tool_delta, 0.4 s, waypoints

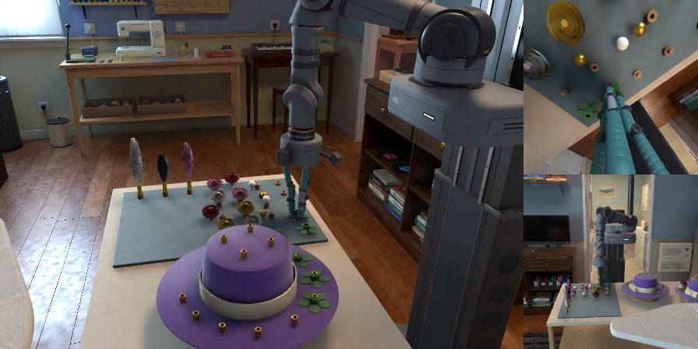R 96 541 994, 0 100 0, -27 0 96, 18. Camera 1336, 0 41 91, 100 0 0

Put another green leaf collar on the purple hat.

R508477463500500502490
